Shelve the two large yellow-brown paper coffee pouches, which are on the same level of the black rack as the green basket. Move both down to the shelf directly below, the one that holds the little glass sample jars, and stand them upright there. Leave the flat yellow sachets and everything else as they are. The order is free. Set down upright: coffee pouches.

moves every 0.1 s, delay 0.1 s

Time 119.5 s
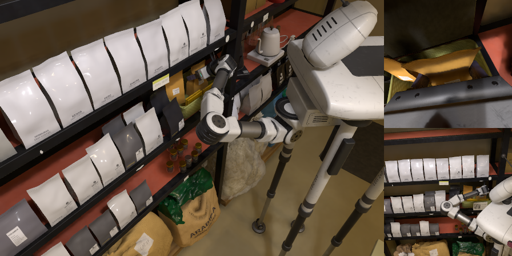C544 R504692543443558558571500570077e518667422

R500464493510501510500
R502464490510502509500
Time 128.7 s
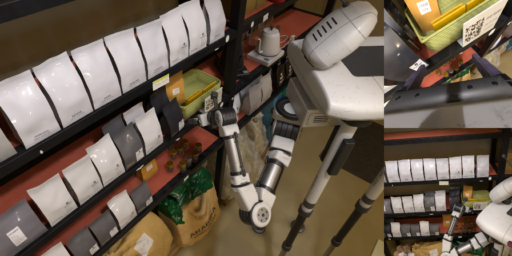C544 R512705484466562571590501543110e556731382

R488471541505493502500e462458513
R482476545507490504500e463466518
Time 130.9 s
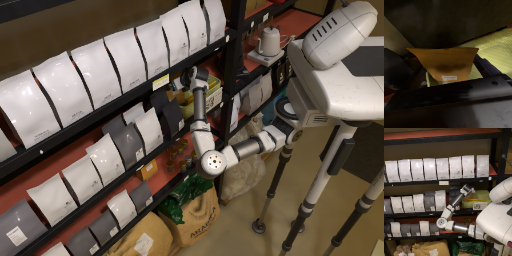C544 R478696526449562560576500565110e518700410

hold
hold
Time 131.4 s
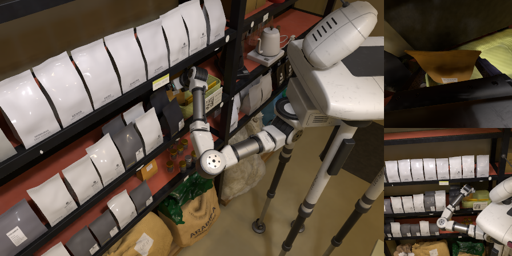C544 R477696527449561560576500565110e517701411

hold
hold
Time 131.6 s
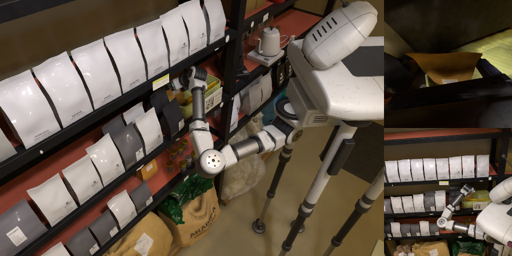C544 R477696527449561560576500565103e517701411

hold
hold
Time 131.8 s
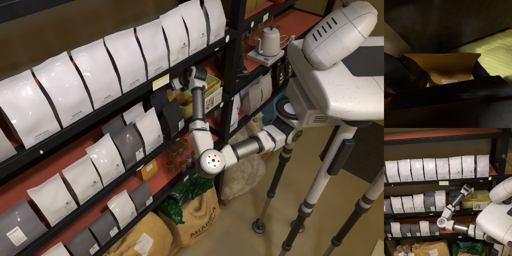C544 R477696527449561560576500565075e517701411

hold
hold
R501494499501500502500
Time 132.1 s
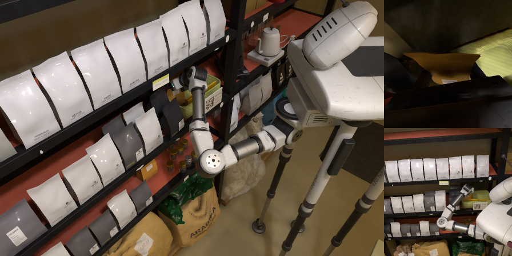C544 R477696527449561560576500565073e517701411

R503488498504500504500
R505485497507499506500
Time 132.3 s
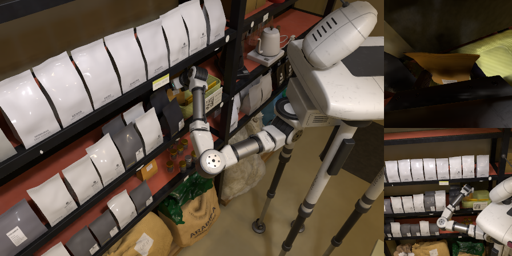C544 R477695527448560561576500565072e517700411

R507486497508499507500e506508491
R508486496509498508500e508510487
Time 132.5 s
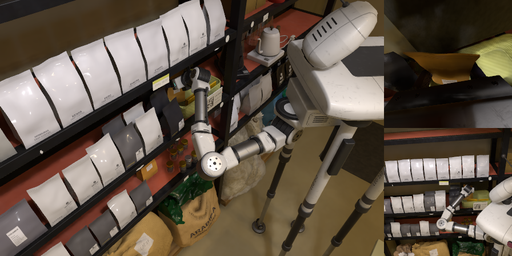C544 R478692526445554564576500565072e518702410

R509486494510498509500
R510485492510499509500
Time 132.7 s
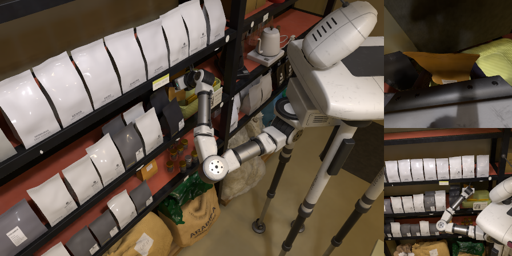C544 R480689525441546566575500566072e520704407

R510482491509499507500
R509476489507499506500
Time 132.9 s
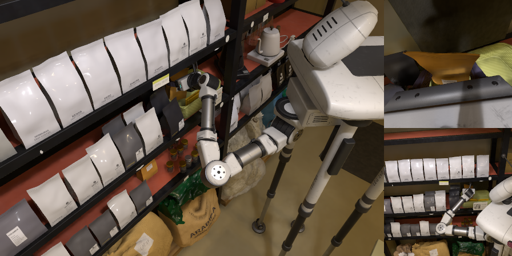C544 R482686523438538569574500567072e522707405

R510471487505500505500
R512468483504501504500e509491487
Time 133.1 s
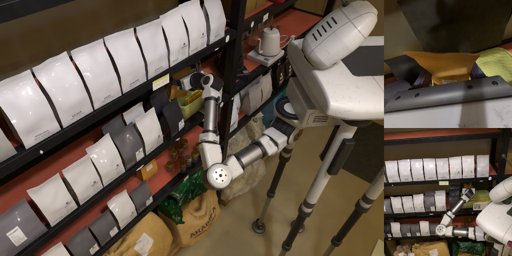C544 R484681521436532570574500568072e523709403

R512469480503501503500
R513475481502501502500
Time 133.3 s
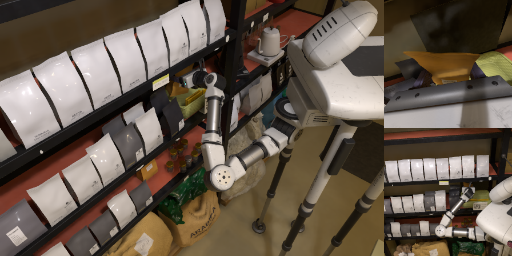C544 R486674517436529571574500567072e525707401

R511483485502501501500
R507492491
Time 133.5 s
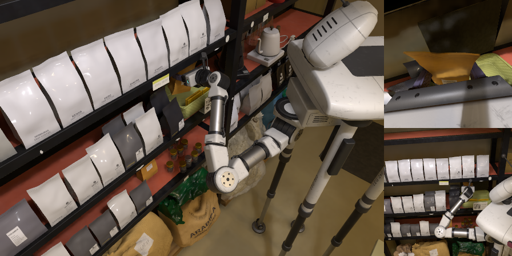C544 R489669513436527572575500567072e527706398

hold
hold
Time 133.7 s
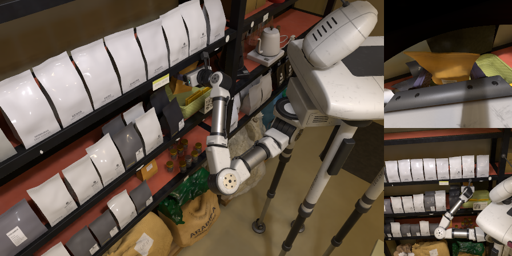C544 R490668511436526572575500566072e528706396

hold
hold
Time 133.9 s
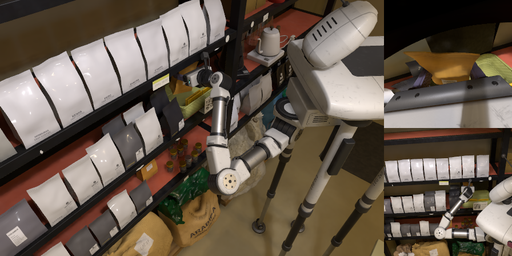C544 R490668512436527572575500566072e528706396

R507496492
R514494482500501500500
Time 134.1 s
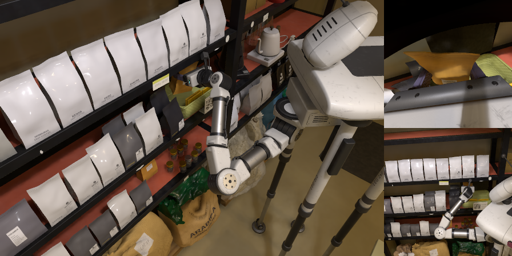C544 R490668511436527572575500566072e528706396

R522497471498503499500
R527502465496504497500e529505474
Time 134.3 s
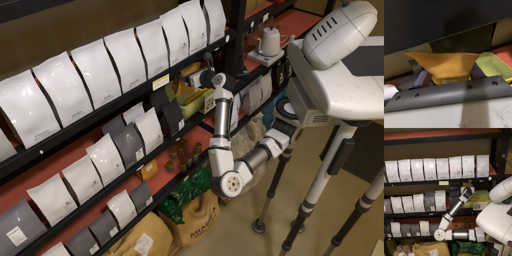C544 R494667507437527573576500565072e531706394

R530508461494504495500
R530513459493504494500
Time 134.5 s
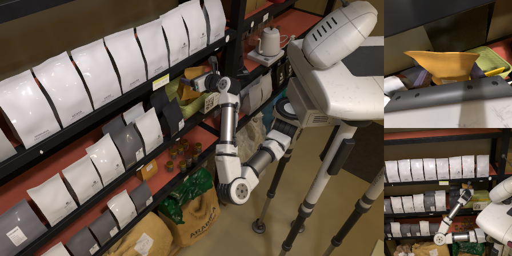C544 R500668499440531574577500563072e537708388

R526519460493504494500
R520525463494504495500
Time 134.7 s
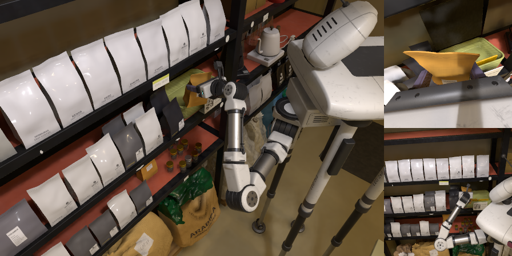C544 R506671490443537573579500561072e544710383

R513532467494504495500
R506537469494504495500
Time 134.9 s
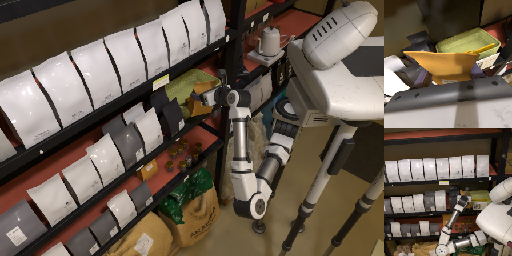C544 R510677483446542573581500559072e550717380

R498542471495503496500e530542500
R492546473496501497500
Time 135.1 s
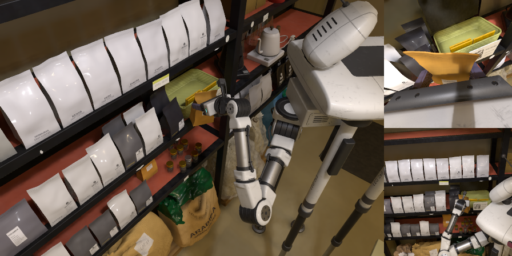C544 R511685476450546573582500557072e556725379

R487548476496499498500
R484548479497497498500
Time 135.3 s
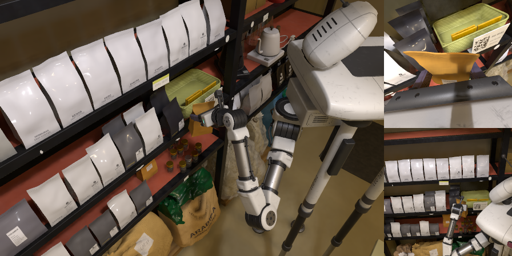C544 R508695471451549572582500557072e563735380

R482548481498495499500
R481548483498493499500e527540521
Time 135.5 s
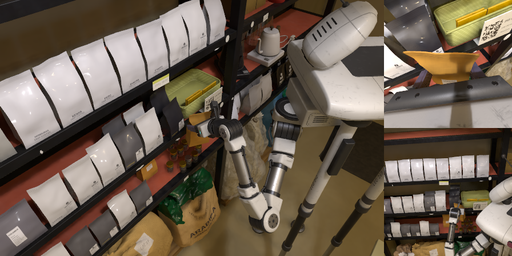C544 R505705467450551570581500559072e568745383

R479548486499492499500e526537523
R477547488500491500500
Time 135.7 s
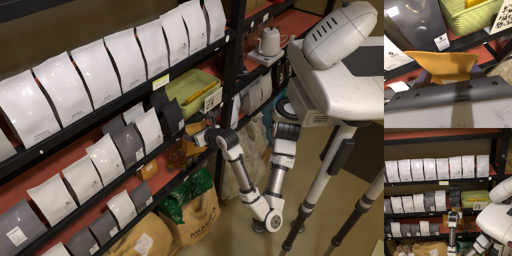C544 R500716463446552567578500563072e574754388

R475547490500490500500
R474546491500490500500
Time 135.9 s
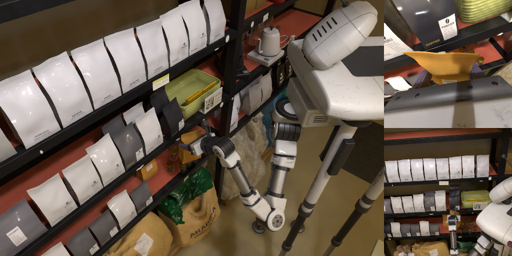C544 R495726461442551563574500568072e579763394

R473546493500490500500
R472545495499490500500e513524533
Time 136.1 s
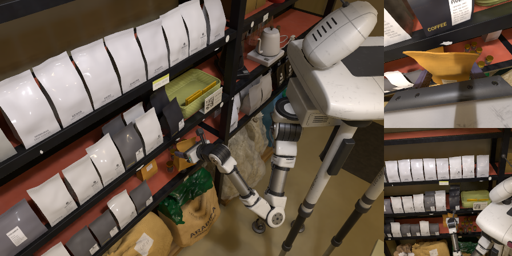C544 R489736459438551559569500573072e583770402

R469544498499491499500e507517527
R466542501498492499500e500512522
